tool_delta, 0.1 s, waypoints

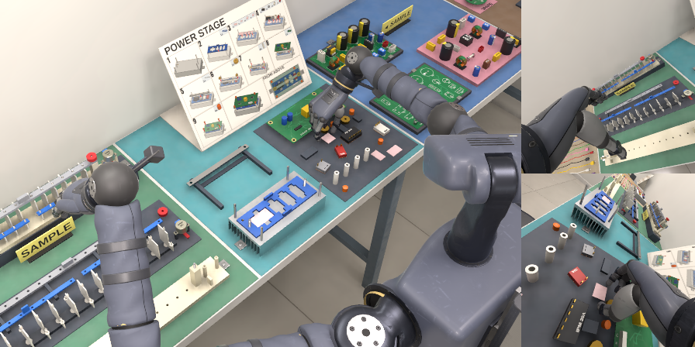R 190 1313 1297, 0 100 -1, -81 0 -59, 22, tips 15 21 124, 15 73 125, 6 43 74, -10 41 66, -21 39 60. L -287 980 741, 0 100 0, 77 0 -64, 96, tips 15 12 123, 21 -106 124, 4 -106 125, -13 -107 122, -28 -104 102. Base. Camera 1333, 1 75 66, 100 -1 0

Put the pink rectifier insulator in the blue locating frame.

R500500508500500501499t500501500i500501500m500500500r500500500l500500500 L500500500 B500500500
